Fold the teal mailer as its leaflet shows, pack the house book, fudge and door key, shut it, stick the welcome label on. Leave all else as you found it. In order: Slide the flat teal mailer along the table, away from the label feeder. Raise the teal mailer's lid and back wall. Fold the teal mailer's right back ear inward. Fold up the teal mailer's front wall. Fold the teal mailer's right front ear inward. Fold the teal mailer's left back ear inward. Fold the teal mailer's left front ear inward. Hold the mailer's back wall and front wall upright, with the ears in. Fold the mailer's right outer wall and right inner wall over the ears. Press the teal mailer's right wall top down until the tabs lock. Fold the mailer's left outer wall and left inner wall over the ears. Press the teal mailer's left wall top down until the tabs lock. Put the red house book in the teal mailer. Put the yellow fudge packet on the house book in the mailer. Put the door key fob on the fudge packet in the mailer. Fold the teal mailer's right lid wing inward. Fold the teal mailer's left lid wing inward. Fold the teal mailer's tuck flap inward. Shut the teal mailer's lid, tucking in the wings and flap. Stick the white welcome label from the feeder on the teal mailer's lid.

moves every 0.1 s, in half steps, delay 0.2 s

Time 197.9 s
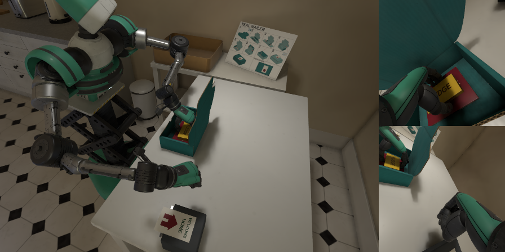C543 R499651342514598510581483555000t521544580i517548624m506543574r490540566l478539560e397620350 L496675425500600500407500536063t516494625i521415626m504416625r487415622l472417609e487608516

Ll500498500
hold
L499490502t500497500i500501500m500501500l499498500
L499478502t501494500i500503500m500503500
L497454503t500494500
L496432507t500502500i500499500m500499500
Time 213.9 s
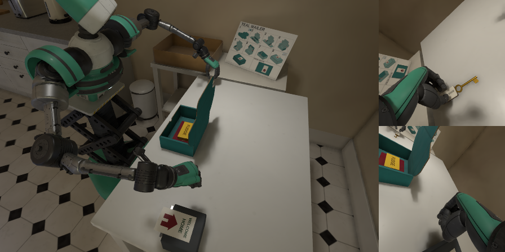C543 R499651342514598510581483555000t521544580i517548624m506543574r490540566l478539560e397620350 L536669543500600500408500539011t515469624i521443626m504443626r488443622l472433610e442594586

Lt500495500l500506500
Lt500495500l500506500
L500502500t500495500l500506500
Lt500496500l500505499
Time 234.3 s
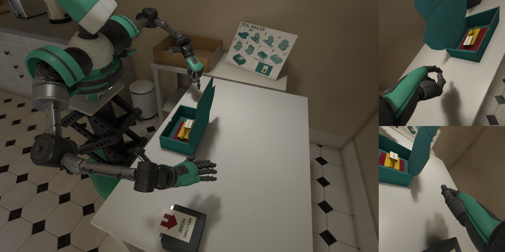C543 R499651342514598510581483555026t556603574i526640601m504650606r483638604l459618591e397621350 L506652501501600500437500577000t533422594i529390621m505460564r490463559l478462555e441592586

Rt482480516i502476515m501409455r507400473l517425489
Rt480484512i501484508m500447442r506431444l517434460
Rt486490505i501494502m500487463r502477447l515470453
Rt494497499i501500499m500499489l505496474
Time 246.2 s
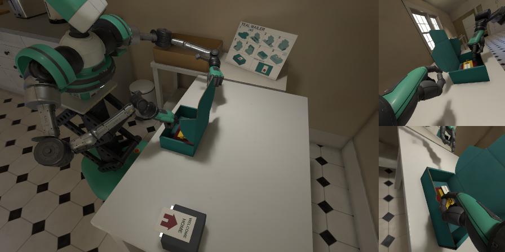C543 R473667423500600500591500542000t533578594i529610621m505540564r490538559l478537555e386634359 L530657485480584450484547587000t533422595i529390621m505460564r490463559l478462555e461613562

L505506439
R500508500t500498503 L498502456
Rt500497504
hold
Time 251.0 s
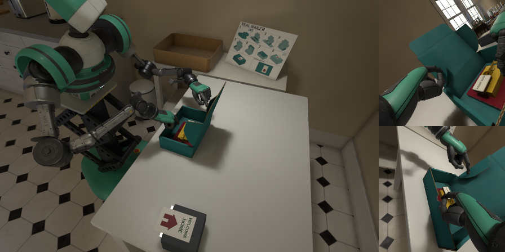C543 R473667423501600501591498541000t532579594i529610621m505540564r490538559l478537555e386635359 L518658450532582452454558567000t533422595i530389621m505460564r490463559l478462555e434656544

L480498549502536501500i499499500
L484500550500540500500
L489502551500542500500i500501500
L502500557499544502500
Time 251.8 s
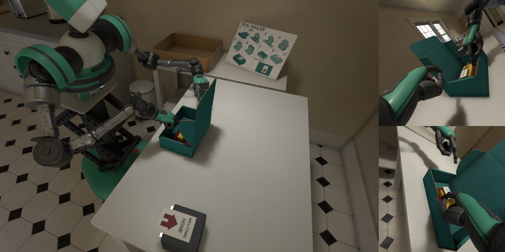C543 R473667423501600501591498541000t533579594i529610621m505540564r490538559l478537555e386635359 L514658469508582443489557581000t533422595i528389621m505460564r490463559l478462555e440647556

hold
L500500500
R497512503 L500500506 B500500499
R501512508497498503500 L500500513500498500500 B500500495
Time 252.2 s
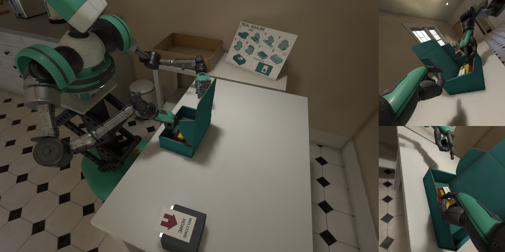C543 R473667423501600501591498541000t533578594i529610621m505540564r490538559l478537555e386635359 L515658472504582442495558581000t533422595i529390622m505460564r490463559l478462555e442646555

R506512515497496503500 L500500521500496500500 B500500490
R508512522497492503500t501493508 L501500530500494500500 B500500485
R509512526497492503500 L500500537500494500500 B500500482
R510512529497492503500 L501500540500492500500 B500500480
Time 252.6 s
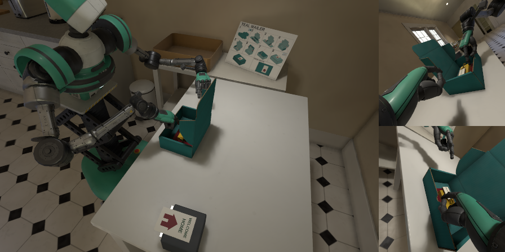C543 R473667423501600501591498541000t533577594i529610621m505540564r490538559l478537555e386635360 L515657473504582442495558582000t533422595i529390622m505460564r490463559l478462555e442645556

R510512529497492503500 L501502540502492501500 B500500479
R509512526499492502500 L500502537502492501500e481490529 B500500480
R508512522499492502500 L500500531500494500500 B500500483
R504512517 L499500523500496500500 B500500488
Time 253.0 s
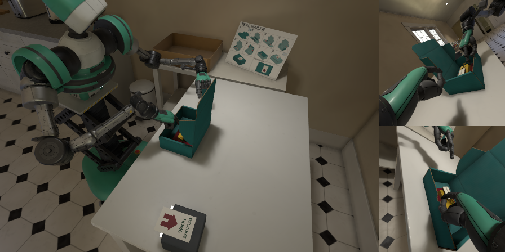C543 R473667423501600501591499541000t533578594i529610621m505540564r490538559l478537555e384636362 L515658472503582443495557582000t533422595i529390622m505460564r490463559l478462555e443645557

R502512510497496503500 L500500513500498500500 B500500493
Rt500493509 L500500506
hold
hold
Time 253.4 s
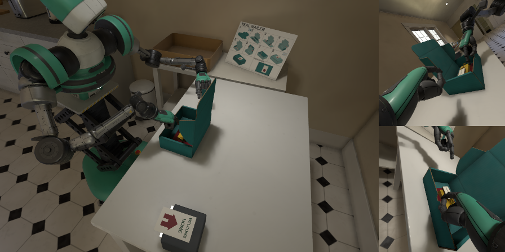C543 R473667423501600501591499541000t533578594i529610621m505540564r490538559l478537555e383637364 L515658472503582443495557582000t533422595i529390622m505460564r490463559l478462555e443644558

R500490500500500500500 L503478505510498506500
R500480500 L505454512521496510500
R501472498t500494507 L507438514527496512500
R497474497498500499500t500503497 L505436509527498512500
R489478488497504485500t500506493 L503434505527498512500
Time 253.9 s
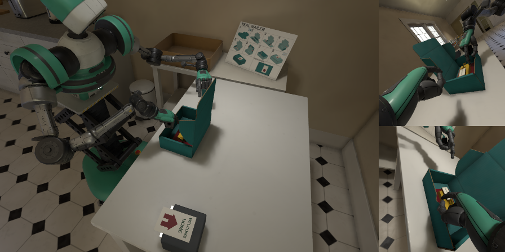C543 R473665423501600501591498541000t533573601i529610621m505540564r490538559l478537555e384637364 L516654474501586448493552585000t533422595i529390622m505460564r490463559l478462555e446640560

R478488479496508471500t500506493 L504430501525496513500
R474494475497510463500 L505422494524494515500
R475494477495510462500 L510414488524494515500
R481494479495510462500t500500499 L517408480524496515500
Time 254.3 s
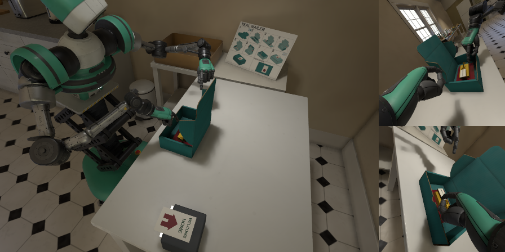C543 R472661421511599499592490539000t533577597i529610621m505540564r490538559l478537555e379636361 L517641476494593465487534593000t533422595i529390622m505460564r490463559l478462555e455629561

R484494482495510462500 L521404475523496516500
R488494487495508462500 L523404470523496516500
R491492492495508462500 L524410465522496514500
R495490496494510464500 L524426462522496514500
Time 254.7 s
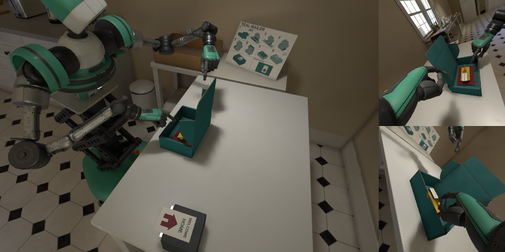C543 R469660416537593495589467532000t533578595i529610621m505540564r490538559l478537555e363637359 L519623473484597480481517597000t533422595i529390622m505460564r490463559l478462555e468619551

R500490497495510462500 L521444463521494515500
R506488502495512462500 L518464457517496511500
R510486506497516463500 L512478448509496508500
R518482513500518463500e481562575 L508486434508498506500
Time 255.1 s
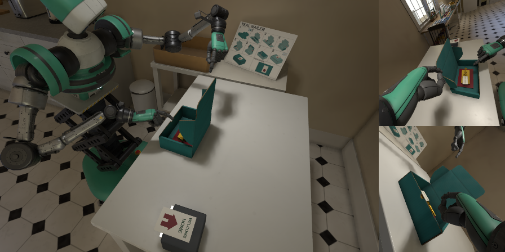C543 R469657415559580489579445528000t533578595i529610621m505540564r490538559l478537555e352642363 L524608466473596494476499597000t533422595i529390622m505460564r490463559l478462555e478607534

R524478515500518463500 L505488423505498507500
R533474517500518463500 L499490411505498507500
R538472517501520464500 L496492408505496507500
R544472516501520464500e521550609 L492492413506496505500
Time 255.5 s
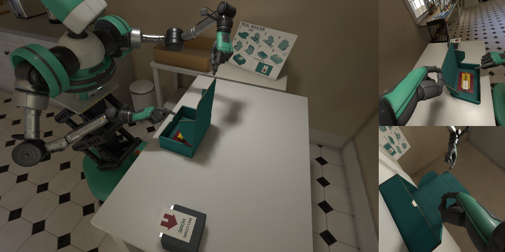C543 R473653416576562481565427520000t533578595i529610621m505540564r490538559l478537555e347654377 L526604454467595500475491596000t533422595i529390622m505460564r490463559l478462555e481600520

R548474514498518465500e533538598 L492492423506498505500
R551480514498518465500e545524577 L493492437505498507500
R552484512500518466500 L493496452505498507500
R552486507500516466500 L493506474
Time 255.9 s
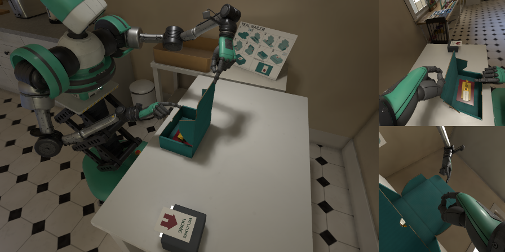C543 R482647419585543470548413512000t533578595i529610621m505540564r490538559l478537555e351664398 L525602436463593503474486595000t533422595i529390622m505460564r490463559l478462555e481592504

R551490501499514470500 L494518492502498501500
R552492491500508482500e567494486 L491536505
R550492484e557490475 L487546510
R531496484 L488536508
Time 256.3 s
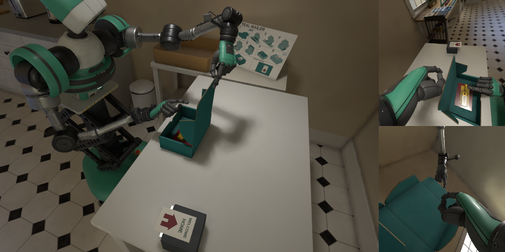C543 R493644420589523460528404507000t533578595i529610621m505540564r490538559l478537555e364665404 L523604430460591505473483595000t533422595i529390622m505460564r490463559l478462555e479589498

hold
R498498499
hold
hold
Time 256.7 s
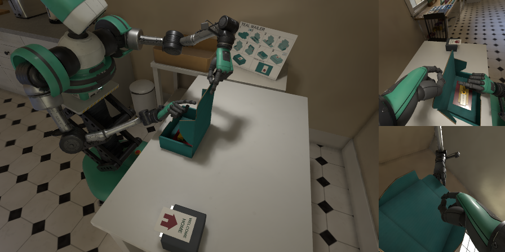C543 R500643418589520459525403507000t533578595i529610621m505540564r490538559l478537555e372664401 L521610431460591505473483595000t533422595i529390622m505460564r490463559l478462555e480597503

hold
hold
R499500502
hold
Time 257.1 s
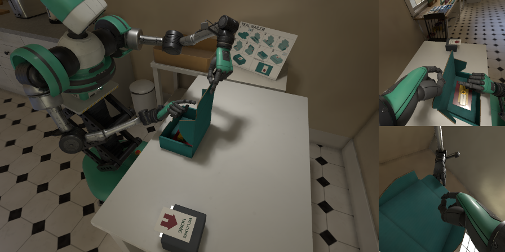C543 R499643418589520459525403507000t533578595i529610621m505540564r490538559l478537555e372664401 L521610431459591505473483595000t533422595i529390622m505460564r490463559l478462555e480597503

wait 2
R508498496 L493498499
R515496492 L483498501
R515496492 L471498510
R511498496 L459496518501500498500
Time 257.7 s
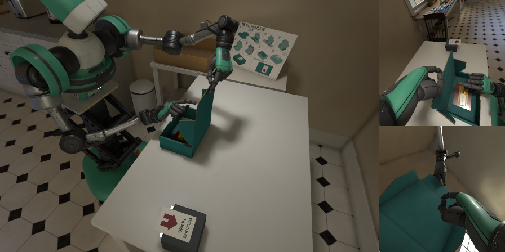C543 R500642417589520459525403507000t533578595i529610621m505540564r490538559l478537555e372664401 L520610431459591505473483595000t533422595i529390622m505460564r490463559l478462555e480597503

L448498524502502494500
L443500528502506488500e502528551
L451502524503512481500
L463506516502514476500
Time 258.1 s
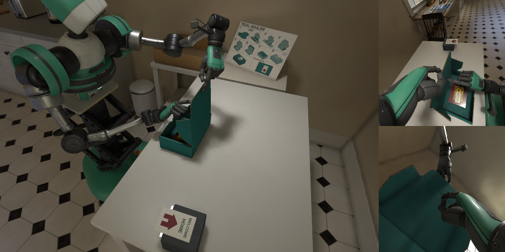C543 R502642416589520459525403507000t533578595i529610621m505540564r490538559l478537555e374664401 L511610434462592506473483595000t533422595i529390621m505460564r490463559l478462555e481603509

L473512511500516472500
L474516512498516472500i502503501
L478526513493516474500i503504501
L480534512488516477500i503505502
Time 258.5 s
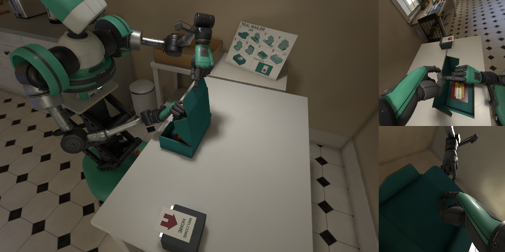C543 R502642417589520459525403507000t533578595i529610621m505540564r490538559l478537555e374663401 L505611438480598509479487597000t533422595i527387620m505460564r490463559l478462555e481607518

L484536510488516480500i503507502
L488536508490512484500i503507502
L491534505495508491500i503507502
R504502495 L493534505
